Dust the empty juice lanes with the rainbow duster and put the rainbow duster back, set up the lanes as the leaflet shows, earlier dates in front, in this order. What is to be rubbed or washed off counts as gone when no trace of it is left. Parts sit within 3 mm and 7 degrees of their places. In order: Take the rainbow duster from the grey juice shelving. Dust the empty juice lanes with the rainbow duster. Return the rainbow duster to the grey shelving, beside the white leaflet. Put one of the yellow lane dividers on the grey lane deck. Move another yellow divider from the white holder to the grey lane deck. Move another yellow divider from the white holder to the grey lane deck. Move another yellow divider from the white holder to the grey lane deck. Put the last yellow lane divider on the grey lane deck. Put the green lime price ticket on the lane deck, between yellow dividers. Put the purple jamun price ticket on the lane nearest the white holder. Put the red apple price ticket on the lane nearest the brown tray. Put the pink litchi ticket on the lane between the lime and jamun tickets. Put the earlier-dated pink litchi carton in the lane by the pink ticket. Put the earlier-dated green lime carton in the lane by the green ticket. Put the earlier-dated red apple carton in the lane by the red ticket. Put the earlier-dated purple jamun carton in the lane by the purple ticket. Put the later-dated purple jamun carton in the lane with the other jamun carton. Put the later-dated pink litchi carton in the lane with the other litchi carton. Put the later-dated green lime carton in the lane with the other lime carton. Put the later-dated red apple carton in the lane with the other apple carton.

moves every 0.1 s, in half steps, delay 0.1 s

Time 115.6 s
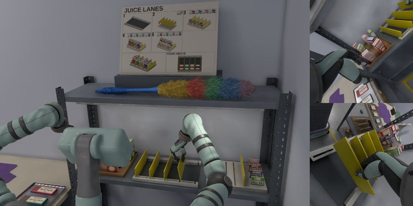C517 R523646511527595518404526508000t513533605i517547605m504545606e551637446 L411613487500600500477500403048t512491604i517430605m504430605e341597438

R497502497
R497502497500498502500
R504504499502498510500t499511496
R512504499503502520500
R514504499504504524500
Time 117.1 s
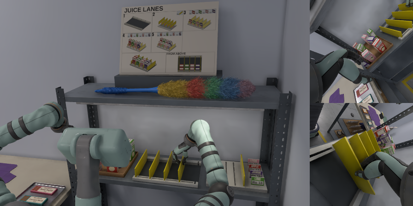C517 R524650512513597521401510512000t513533605i517547605m504545606e553645444 L411613486500600500477500403048t512491604i517430605m504430605e341597439

R504504493507498504500
R503500495505500503500
R501498496502500501500
hold
hold
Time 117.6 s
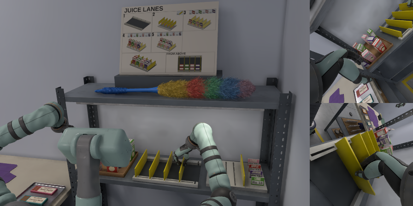C517 R525651511510596526401507512000t513533605i517547605m504545606e554649442 L411613487500600500477500403048t512491604i517430605m504430605e341597439

Rt499508497i500495498m500496498
Rt500503499i500498499m500499499
Rt500499500i500501500m500501500
Rt500499500i500501500m500501500
Rt500498500i500502500m500502500
Rt500498500i500502500m500503500
Rt500494500i500506500m500507500
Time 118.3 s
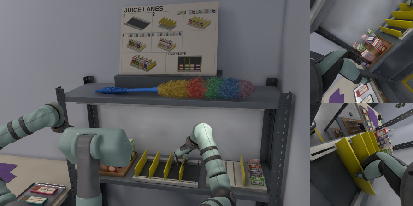C517 R525651511509596526401507512004t513531605i517549605m504547606e554649442 L411613487500600500477500403048t512491604i517430605m504430605e341597439

Rt500494500i500506500m500507500
Ri500504500
Rm500502499
hold
hold
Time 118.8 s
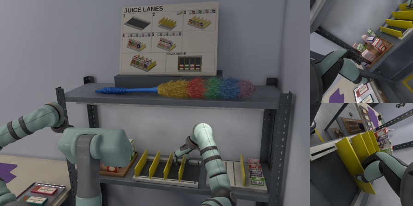C517 R525651511509596526401507512017t513525605i517554605m504554605e554649442 L411613487500600500477500403048t512491604i517430605m504430605e341597439

R500494498
R500478498
R501460498
R510460498
R516470498501500498500
